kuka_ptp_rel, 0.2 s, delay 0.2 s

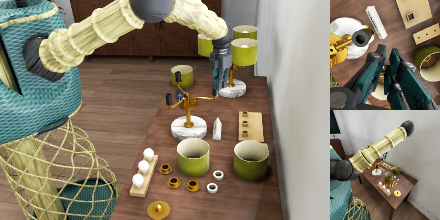R joints 136 48 26 105 -65 -61 23, 716 -399 297, 0 0 -100, 16 -99 0, 9. Torso joints 689. Base. Camera 0 -1370 937, 35 77 -53, 89 -46 -7

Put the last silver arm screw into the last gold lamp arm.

PTP_REL {A1 -1.35, A2 -0.54, A3 2.92, A4 3.06, A5 -1.64, A6 -0.16, A7 -9.84}
GRIP(0.5)
